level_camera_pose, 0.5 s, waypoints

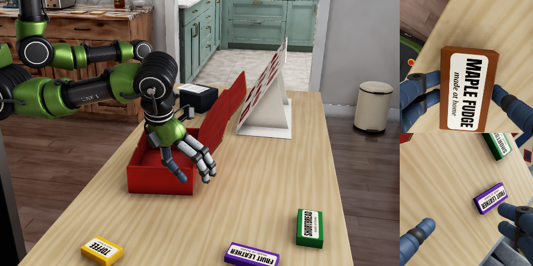R -12 447 781, 51 85 -12, 62 -46 -63, 71, tips 0 -44 146, 12 43 147, -12 44 147. L -140 553 1467, 0 100 1, 95 0 31, 50, tips 0 33 145, 12 -34 146, -12 -34 146. Base. Camera 600, 0 41 91, 100 0 0
R497612445551585488562454437071t500500500i500500500m500500500 L465638617500600501595500531050t500500500i500500500m500500500 B500500500

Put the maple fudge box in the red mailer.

R497612445551585489562455436071 L465629617500600500595500531035t500492499i500507499m500507499
